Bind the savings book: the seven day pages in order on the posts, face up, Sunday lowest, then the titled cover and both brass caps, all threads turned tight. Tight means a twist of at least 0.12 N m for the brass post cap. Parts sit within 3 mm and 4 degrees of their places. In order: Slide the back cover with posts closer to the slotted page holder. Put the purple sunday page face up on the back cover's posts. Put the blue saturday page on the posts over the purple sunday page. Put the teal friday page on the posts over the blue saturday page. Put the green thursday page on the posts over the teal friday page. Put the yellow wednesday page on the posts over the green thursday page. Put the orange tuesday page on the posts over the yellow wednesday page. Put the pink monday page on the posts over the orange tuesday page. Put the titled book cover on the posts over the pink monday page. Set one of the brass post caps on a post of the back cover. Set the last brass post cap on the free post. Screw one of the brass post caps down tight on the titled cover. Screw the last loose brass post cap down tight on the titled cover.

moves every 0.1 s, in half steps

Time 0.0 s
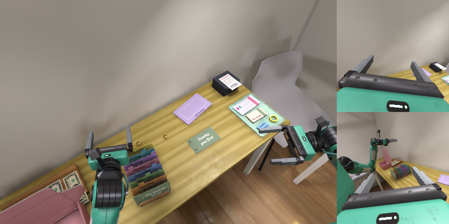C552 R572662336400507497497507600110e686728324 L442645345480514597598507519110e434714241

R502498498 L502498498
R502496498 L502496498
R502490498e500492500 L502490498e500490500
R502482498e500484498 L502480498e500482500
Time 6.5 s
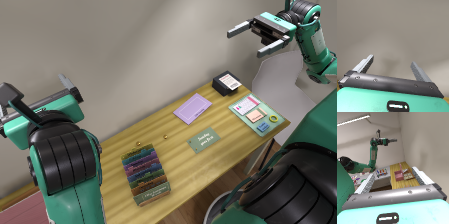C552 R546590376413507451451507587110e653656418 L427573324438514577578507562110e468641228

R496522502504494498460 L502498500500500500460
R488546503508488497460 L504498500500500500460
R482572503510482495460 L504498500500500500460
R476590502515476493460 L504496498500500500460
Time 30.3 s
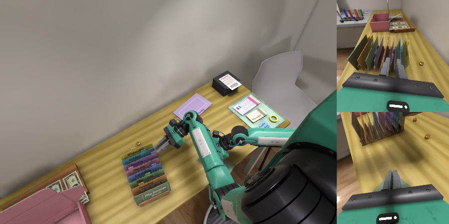C552 R525739362424564485481500598004e657687356 L473719361423545455459519589018e542685297

hold
hold
R500500498500500500500
hold
hold
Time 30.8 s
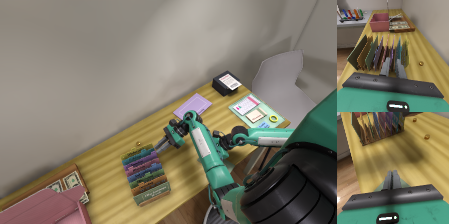C552 R525739362424563485481500598004e657687356 L473719361423545455459519589018e542685297

hold
R500498498
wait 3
R500498498500500500518
hold
hold
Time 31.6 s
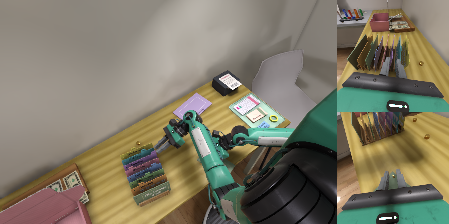C552 R525739362424564485481500598022e657687356 L473719361423545455459519589018e542685297

hold
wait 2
R504494500
R508490505502498498500
R509480515508494499500
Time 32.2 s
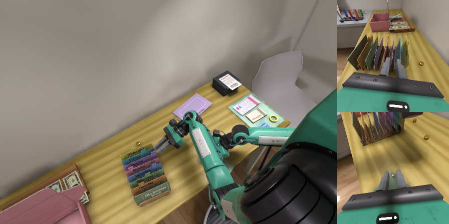C552 R526737363425564485480499598022e658687356 L473719361423545455459519589018e542685297

R508472527512490501500
R509470543518484505500
R510476555524480506500
R512478561526480506500
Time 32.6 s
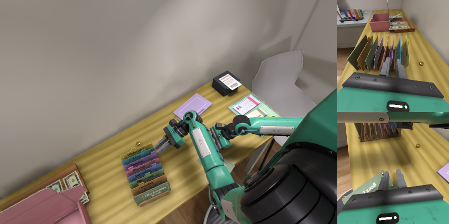C552 R528732373425564486468484593022e660684368 L473719361423545455459519589018e542685297

R510480557524480506478
R507486545518484503500
R506490531514488503500
R503494516
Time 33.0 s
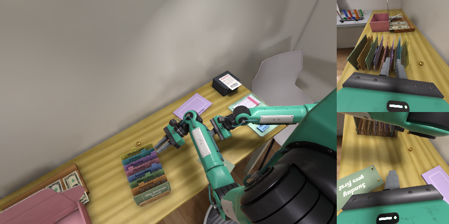C552 R530729382424564485459472587000e662680380 L473719361423545455459519589018e542685297

R502498502502498500500
hold
hold
L500498498
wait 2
L496508494
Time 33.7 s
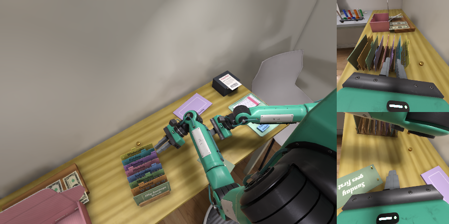C552 R530729383425564485459471586000e662679381 L473719361423545455459519589018e542685297

L491516487
L483522483
L475522480
L477516482
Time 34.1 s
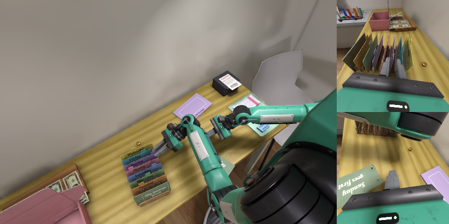C552 R530729383425564485459471586000e662680381 L470723358423545455459519589018e540685295

L485510487
L492504493
hold
L500498498
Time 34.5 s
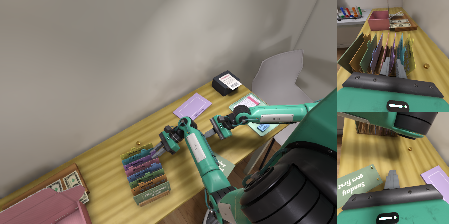C552 R530729383425564485459471586000e662680381 L467725356423545455459519589018e539685294

L500498498500500500482
hold
L500498498
hold
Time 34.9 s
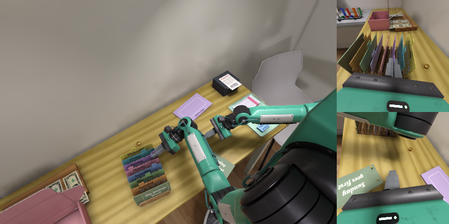C552 R530729383425564485459471586000e662680381 L467725356423545455459520589001e539685294

hold
hold
L500482500
L498464504
L495442508
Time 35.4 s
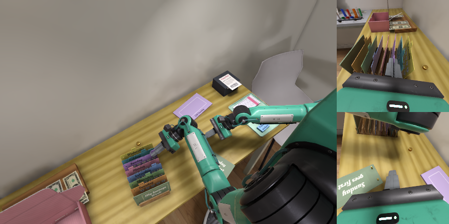C552 R530729383425564485459471586000e662680381 L467721357423545455459519589001e539685294

L493424512
L493410514
L493406514
L493420512
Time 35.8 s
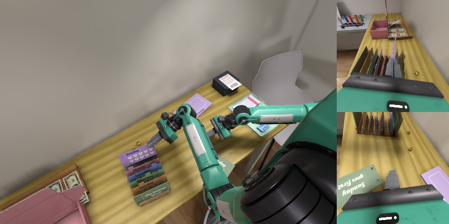C552 R530729383425564485459471586000e662680381 L465703360423545455460519589001e537685297

L495440508e502494524
L498468502e511496517
hold
R500498498 L500498498
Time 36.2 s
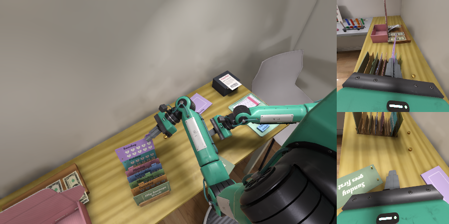C552 R530729383425564485459471586000e662680381 L465695362423545455459520589001e538684300

hold
R498498498
R496498498 L496498498 B499499500
R490498495 L490498495 B498496499
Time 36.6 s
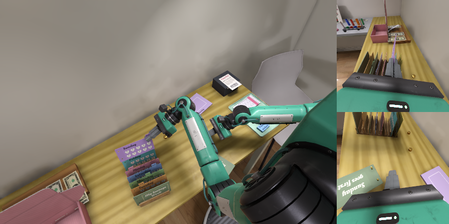C552 R529729383425564485459471586000e662680381 L464695362423545455459520589001e538684300

R486498493 L486498493 B497494499
R482498495 L482498493500498500500 B496492499
R476498494 L477498490 B495490498
R473498490500498500500 L473498490 B494488497
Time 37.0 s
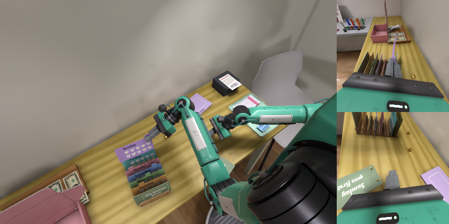C552 R529729383424564486459471586000e662681381 L464695362423545455459520589001e539684301

R473498490 L473498488 B493487497
R471498492 L471498488 B493487498
R471498492 L471498488 B494488498
R471498490 L473500490500498500500 B494488498
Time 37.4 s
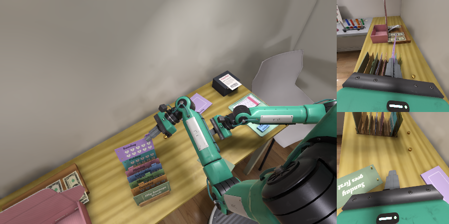C552 R530729383424564485459471586000e662682381 L464695362423545455460519589001e542684301

R473498490500498500500 L475500490 B494489498
R478498492 L479498490 B495491498
R482498495 L483498491 B496493498
R488500495 L488498493 B497495499
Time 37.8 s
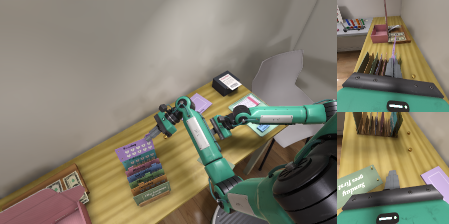C552 R530729383424564485459471586000e663683381 L464695362423545455459520589001e544683302

hold
hold
hold
hold
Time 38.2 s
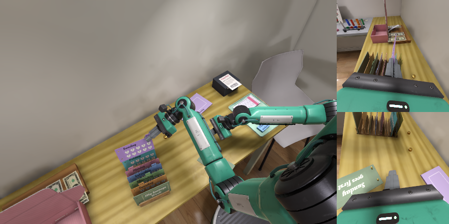C552 R530729382425564485459471586000e663683381 L464695362423545455459520589001e544683302

hold
hold
hold
L513490489494504500500
L525482482488510499500e527508482
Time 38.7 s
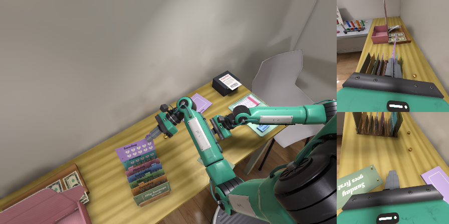C552 R529729383425564485459471586000e663683381 L466694361422544456462523590001e545684301

L540472471482516499500e546512473
L553466464476520496500e547514459
L559464462472522498500e555514456
L561466462470522498500e558512452
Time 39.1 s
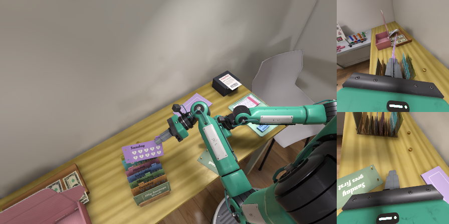C552 R530729382425564485459471586000e663683381 L478687353416538461477540589001e556687292

L567474465470522500500
L572486471470522500500
L576502477470522502500
L580512482470522504500
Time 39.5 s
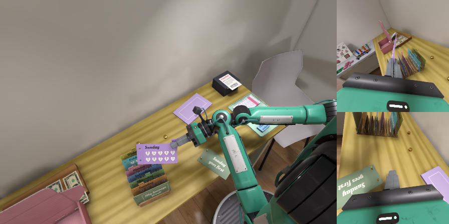C552 R530729382425564485459471586000e663683381 L494685348410529469492560580001e565688279

L580516482470522504500
L581518484470522504500
L583522486470522504500e546492451
L581524488472520504500e561486456
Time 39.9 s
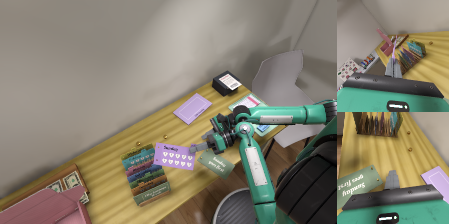C552 R529729382425564485459471586000e663683381 L512690345404521479502577564001e573688266

L583532492470520504500e549486461
L584542498469522506500
L584550502469522506500
L582554504470520504500
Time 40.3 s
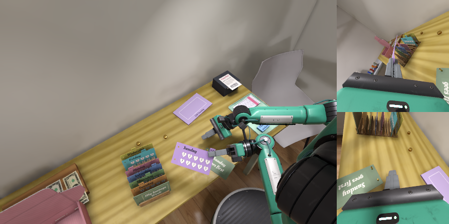C552 R530729382425564485459471586000e663683381 L530700345401513491508590544001e581685258

L582558504470520504500
L584560504469522506500
L584558506471522506500
L584558506472522504500
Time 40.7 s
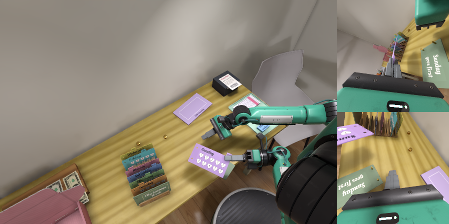C552 R530729382425564485459471586000e662683381 L547711346400509503509597523001e586683256

L584560506470522504500
L578558506472520504500
L562552506476516504500
L543548509482512503500e494506526
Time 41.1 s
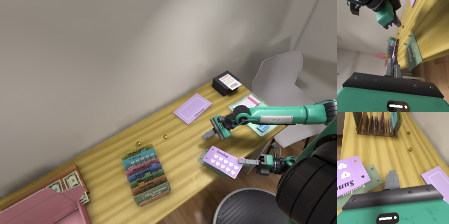C552 R530729382425564485459471586000e662683381 L565726348402507517507600498001e590682259

L522536508490508501500e480510525
L506524504496504500500e481508517
L500512502e489504509
hold
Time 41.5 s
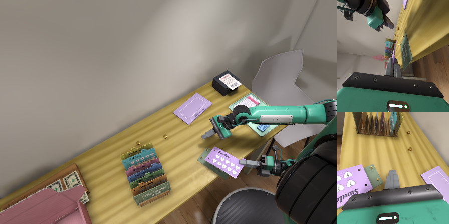C552 R529729383425564485459471586000e662683381 L566730349402507520506600495001e587684263

L500498498500500498500
hold
hold
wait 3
L494502502
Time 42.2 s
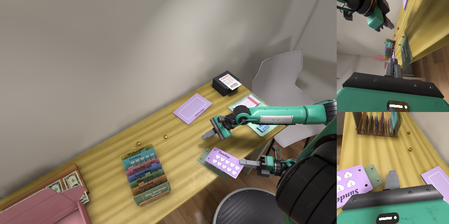C552 R530729383425564485459471586000e662683381 L566730349402508520507600495001e587684262

L488504505
L479508509
L475512512
L475512514
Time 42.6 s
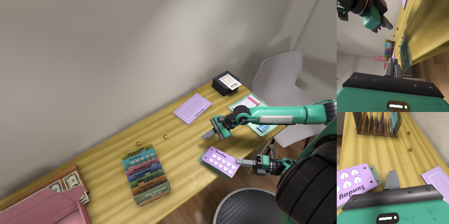C552 R530729383425564485459471586000e662683381 L562732351402508520507600495001e585685265

L477510512
L483510507500498500500
L492510501
L498510500
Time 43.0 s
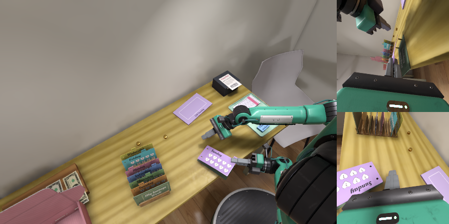C552 R530729383425564485459471586000e662683381 L559735353402508519507600495001e583685268

L500512498
L502514498
L502514498
L500510498e491502507
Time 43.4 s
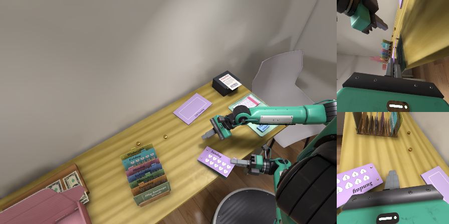C552 R530729382425564485459471586000e662683381 L559738353402508519507600495001e584685269

L500508498e487504507
Le492502505
hold
hold
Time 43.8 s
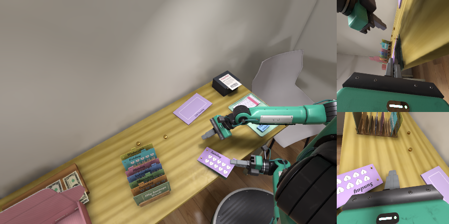C552 R530729383425564485459471586000e662683381 L558739353402508519507600495001e582686271

hold
hold
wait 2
L500498498500500500511
hold
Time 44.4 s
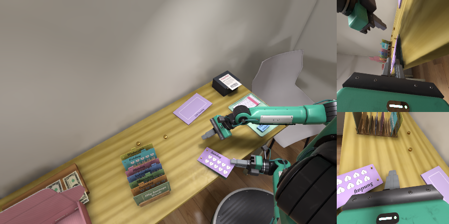C552 R530729383425564485459471586000e662683381 L558739353402508519507600495012e582686270

hold
hold
hold
hold
L509500493
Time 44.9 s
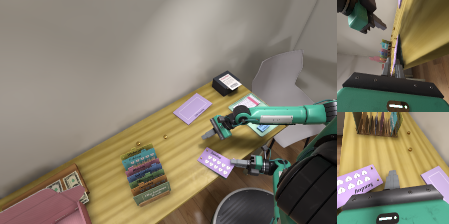C552 R530729383425564485459471586000e662683381 L558739353402508519507600495012e582686270

L517498485
L524492474
L527484466
L517466461502498500500
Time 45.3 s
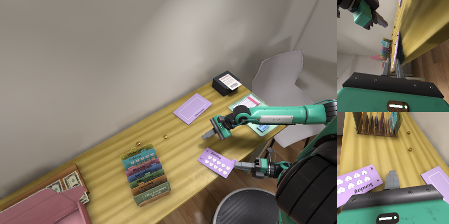C552 R530729383425564485459471586000e662683381 L563737349402508519507600495012e584685266

L497448462506496500506
L472434470512494501500e498494446
L447428480518488501500e503492454
L428430491524482502500e494498477
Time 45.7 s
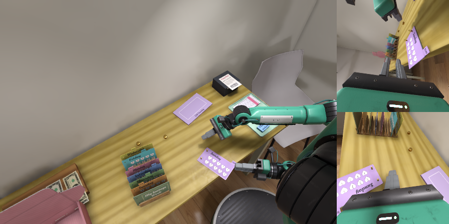C552 R530729382425564485459471586000e662683381 L560726343401507516508600502018e584684255

L420436496528480502500e484502495
L416438500532478502500e502500502
L416438500532478502500e505500508
L420438498532478502500
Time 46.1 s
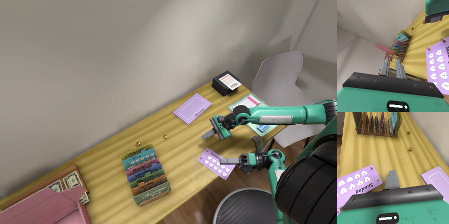C552 R529729383425564485459471586000e662683381 L539710343400505499504596527018e583684254

L420440498532478502500
L420440500530480502500
L420438498530480502500
L420434494532478502500
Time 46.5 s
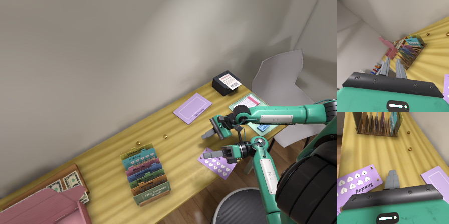C552 R530729383425564485459471586000e662683381 L521697343401505484497587549018e579686259

L425432489532478502500
L425428487532480502500
L427428485532480502500
L429432483532480502500e469508542
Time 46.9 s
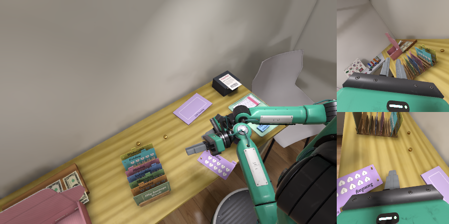C552 R530729382425564485459471586000e663683381 L504681341405510470486572568018e574687267

L433446487532480500500e467506546
L438476496532480498500
L448510504532482498500
L459546513532484496500
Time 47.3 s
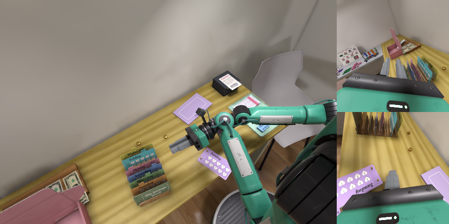C552 R529729383425564485459471586000e663683381 L490676340411519460475554581018e568688277

L464574521532484494500
L466588526533484492500
L466592526533484492500
L470592524531484492500
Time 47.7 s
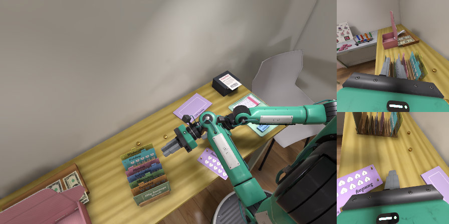C552 R530729382425564485459471586000e663683381 L482695345418534455466534588018e567687286

L475590518529486494500e474498524
L483586511522492496500
L490578501514496497500
L498558496508498499500
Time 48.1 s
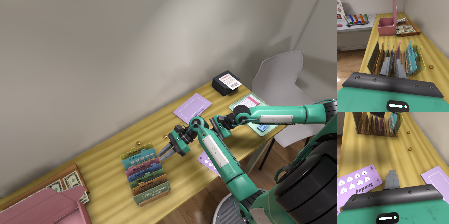C552 R529729383425564485459471586000e663683381 L478712348422543455460521589018e563687290

L502538494
L504518494500500498500
hold
hold
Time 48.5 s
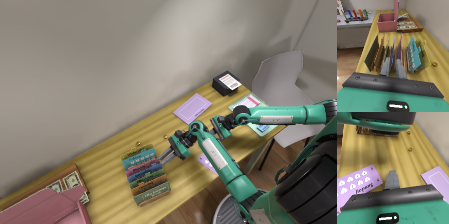C552 R530729382425564485459471586000e663683381 L478719347423545455459520589018e563687289

hold
hold
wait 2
L496506496
L491516489
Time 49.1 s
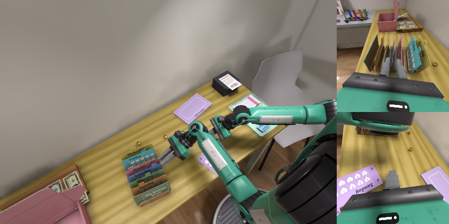C552 R530729382425564485459471586000e663683381 L478720347423545455459520589018e563687289

L481522485
L475522482
L479516484
L485510487
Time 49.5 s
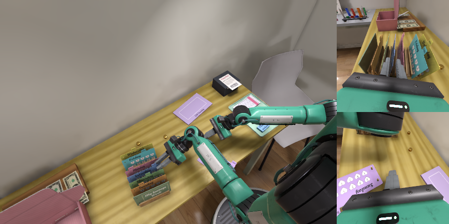C552 R529729382425564485459471586000e663683381 L473725343423545455459520589018e560688288

hold
hold
L500498500500500500482
hold
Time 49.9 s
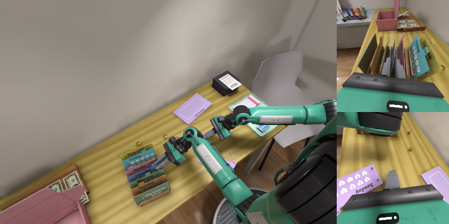C552 R530729382425564485459471586000e663683381 L472725343423545455459520589003e560688287

hold
hold
hold
hold
L502492498
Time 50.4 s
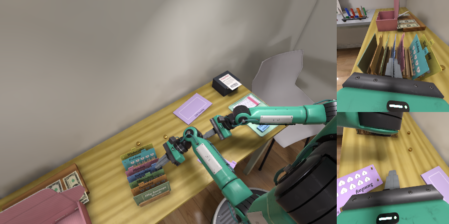C552 R530729382425564485459471586000e663683381 L472725343423545455459520589001e560688287

L500482500
L498462506
L497440510
L495420514
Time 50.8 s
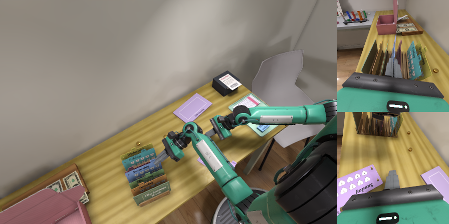C552 R529729382425564485459471586000e663683381 L472715345423545455459520589001e560687288

L495406514
L497398512496502500500
L503398508490506497500
L516402503484512495500
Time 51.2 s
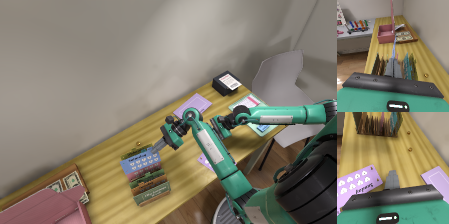C552 R529729382425564485459471586000e663683381 L472693348422545456463525590001e558687292

L524408498478518492500
L531412492475520492500
L535420490473522492500
L543440491473522492500
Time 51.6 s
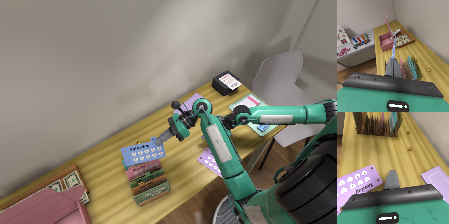C552 R530729382425564485459471586000e663683381 L479675347418542461480544588001e558687291

L551464494472524494500e531502482
L562496497472524496500e558502472
L572522497472526498500e557502454
L576536498474526500500
